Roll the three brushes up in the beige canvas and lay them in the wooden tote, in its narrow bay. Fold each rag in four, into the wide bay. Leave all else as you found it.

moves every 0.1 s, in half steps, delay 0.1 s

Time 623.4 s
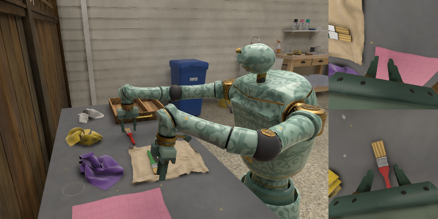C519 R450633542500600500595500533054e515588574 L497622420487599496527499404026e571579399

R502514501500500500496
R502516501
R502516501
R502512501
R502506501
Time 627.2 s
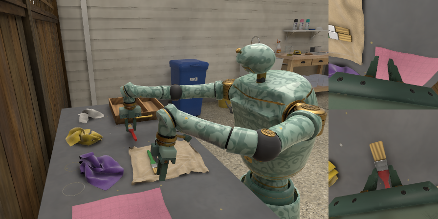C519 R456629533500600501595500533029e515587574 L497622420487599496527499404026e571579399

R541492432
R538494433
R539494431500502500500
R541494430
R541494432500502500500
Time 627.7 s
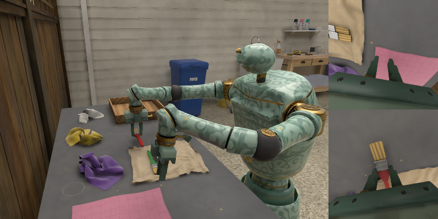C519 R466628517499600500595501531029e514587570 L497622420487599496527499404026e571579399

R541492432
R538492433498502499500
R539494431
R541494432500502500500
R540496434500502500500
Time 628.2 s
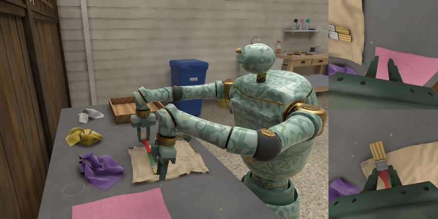C519 R476627499499600500596501530029e514585561 L497622420487599495527499404026e571579399

R537496437
R531502447500502500500
R524508458
R518516470
R514520480
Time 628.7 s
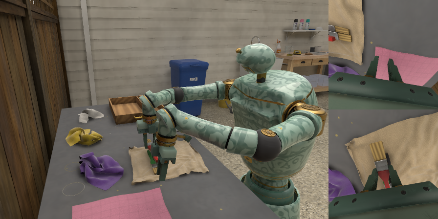C519 R484628485499600500596501528029e515584550 L497622420487599496527499404026e571579399

R508520490
R505518493
R503516497
R503514499
R501508503
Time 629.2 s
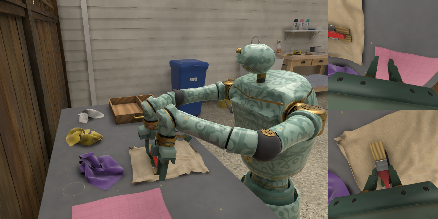C519 R486633482499600500596501528029e515588548 L497622420487599496527499404026e571579399

R499504502
hold
hold
hold
R502500501
hold
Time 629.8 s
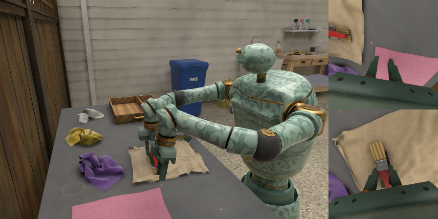C519 R486634483499600500596501528029e515589548 L497622420487599496527499404026e571579399

R502502501499502497500
hold
hold
R502500501
hold
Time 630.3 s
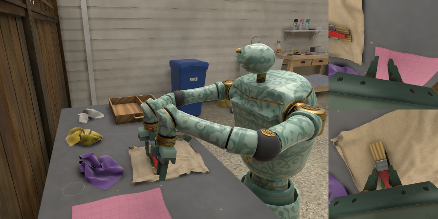C519 R486635483501600500596500527029e515589548 L497622420487599496527499404026e571579399

hold
R502498501500500500510
hold
R500498500500500500513
hold
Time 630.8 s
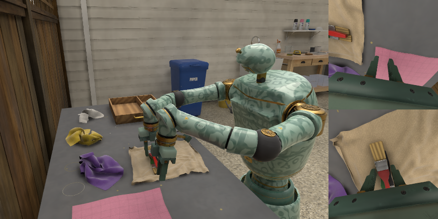C519 R486635483501600500596499527042e515589548 L497622420487599496527499404026e571579399

hold
R502498501
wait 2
R502494501 L501498503501500498500
R502486501 L500500506
R502476501 L496500511501502496500
R499468502499500502500 L494500515502502494500
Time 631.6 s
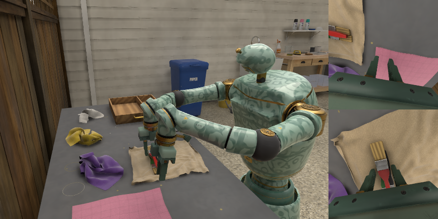C519 R486633483501600500596499527042e515588548 L497622421488599496527499404026e570579401

R499466504499504502500 L492498521503500493500
R499468504500510500497 L492498522500500494500
R495476507502518501500 L492500521500500496500
R493486508502526501500 L494502517501500496500
R491494512500532500500 L494502515
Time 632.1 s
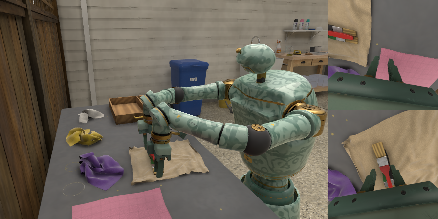C519 R485626484500600500598500520039e515583549 L494622425493600497526499403026e566578406

R491496512500534500500 L494500517
R491498514500536500500 L494500517501500498500
R491498512500536500497 L494502517
R491498514500536500500 L492502516
R491498514500534500500 L492502514500500500500
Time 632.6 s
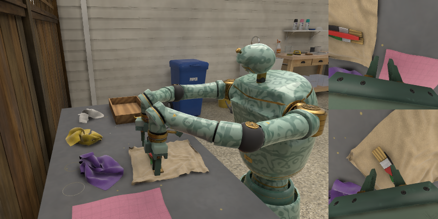C519 R482626487500600500599500486036e514580551 L492623430495600499526500403026e563578411

R491498512500534500500 L494500515
R491498512500536500500 L494502515501500498500
R491498514500536500500 L494502517
R491498514500536500497 L494502517
R491498512500534500500 L494500517500500500500
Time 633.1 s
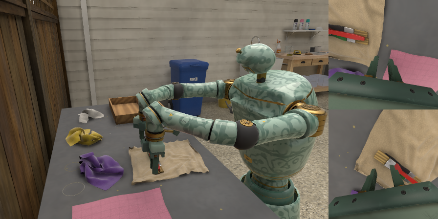C519 R479626490500600500590500455036e514578553 L490624434497600499526500403026e561578416

R491498512500536500500 L494500515501500498500
R491500512500534500500 L492500514
R491500512500534500497 L492502516
R491498514500536500500 L494502517500500500500
R491496514500536500500 L494502517501500498500
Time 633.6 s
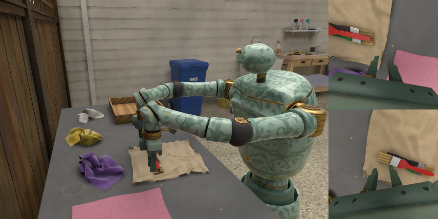C519 R477626493500600500573500432030e514577554 L488624437498600499526500403026e559578421

R491498514500536500500 L494500515
R491500512500534500500 L494500517
R491498512500534500500 L494500515500500500500
R491498512500534500497 L494502515501500498500
R491498512500532500500 L495500513
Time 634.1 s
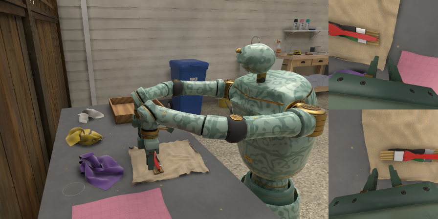C519 R474626496500600500547500412030e514575556 L486625441499600500526500403026e557578427

R495498509499528502500 L495500513
R495498507499520502500 L496500509
R498498506500512500500 L498500506
hold
hold
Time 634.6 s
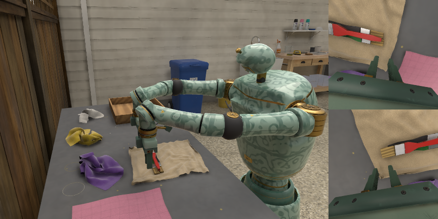C519 R472626498500600500526500404027e514574557 L484626444500600500526500404026e556577432

hold
B501500500
B503500500
B506500500
B509500500
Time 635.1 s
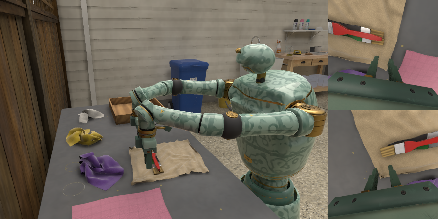C519 R471626498500600500526500404027e513574557 L483626444500600500526500403026e555577431

B512500500
B513500500
B514500500
B514500500
B513500500
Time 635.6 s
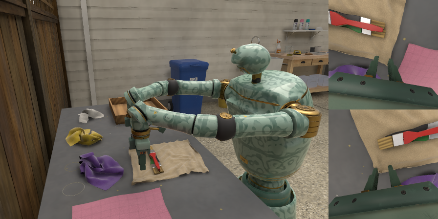C519 R465626495500600500526500404027e506574555 L477626441500600500526500403026e548577429

B510500500
B508500500
hold
hold
hold
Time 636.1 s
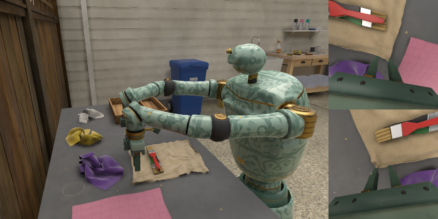C519 R461626494500600500526500404027e503574553 L474626440500600500526500404026e545577428

hold
hold
R499502502 L500502500
R500506506500500500503 L502506501
R496512511 L502514501
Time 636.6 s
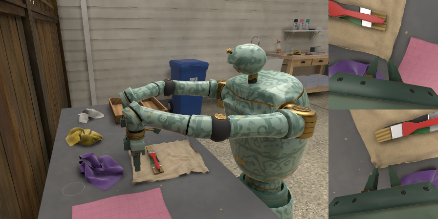C519 R461626495500600500526500404029e503575554 L474626440500600500526500403026e545578428

R492520514 L500520500
R492524516 L497526501
R493528519 L497528501
R494526515 L500528500
R496524509 L500526500
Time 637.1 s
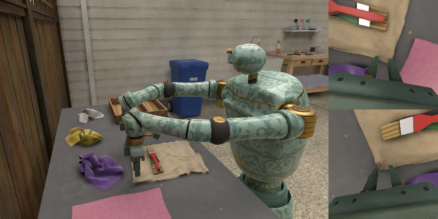C519 R459633499500600500527500404030e503579556 L473633440500600500526500403026e545581429

R499522504 L501520498
R501518503 L502516501
R502512501 L502510501
R502506501 L502506501
hold
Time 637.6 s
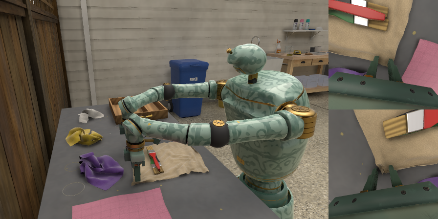C519 R459637499500600500526500404030e503581557 L473637440500600500526500404026e545583429

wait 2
R502500501 L500500500
R502504501 L500502500
R502506501 L502504501
R500504500 L502504501
R500504500 L502504501
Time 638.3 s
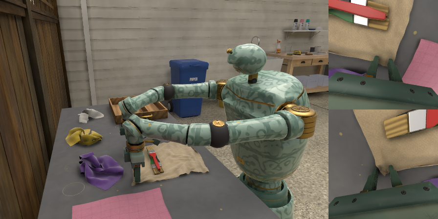C519 R459638499500600500526500404030e503582557 L473638440500600500526500403026e545584429

L502506501
R502504501 L500506500
L500506500
L500506500
R500506500
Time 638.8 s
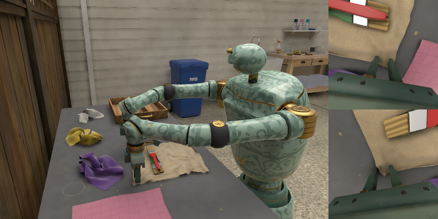C519 R459638499500600500526500404030e503582557 L473639440500600500526500404026e545584429

R501506498500500500497 L500504500501500498497
L499504502
R501506498502500501495 L499506504500500500493
R501504496 L500504506
R501504496501500498494 L500504506502500501497
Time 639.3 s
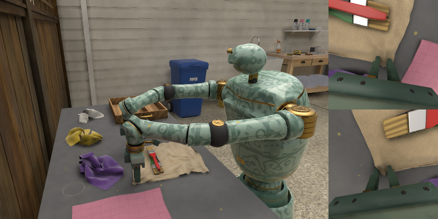C519 R459639499500600499526500404023e503582557 L473639440500600499526499404019e545584431

R502506494 L498504506
R501506496500500500496 L498506506502500501496
R501504496 L500506506
R501504496502500501496 L500504506500500500495
R502506494 L499504508
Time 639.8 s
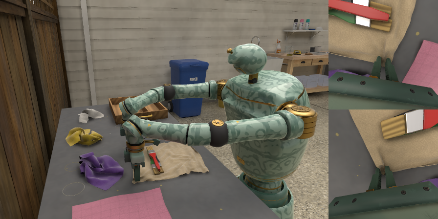C519 R459639498500600499527500404012e503582556 L473639441500600500526500404013e545584431

R502506494501500498497 L498506510500500500497
R503504493 L498504510
R503506493 L497504507
L498506506
R501506498500500500497
